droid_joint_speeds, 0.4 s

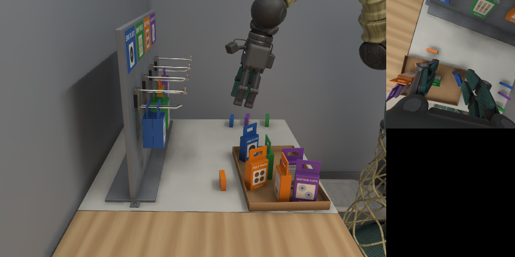R joints 152 1 6 101 -19 -43 53, 781 -205 228, 19 -15 -97, -57 -82 1, 62. Torso joints 554. Camera 1418 489 522, -52 -76 -38, -83 56 -1

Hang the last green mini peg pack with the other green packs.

[-0.01, -0.17, 0.17, 0.20, 0.14, 0.14, 0.14, 0.45, 0.000]
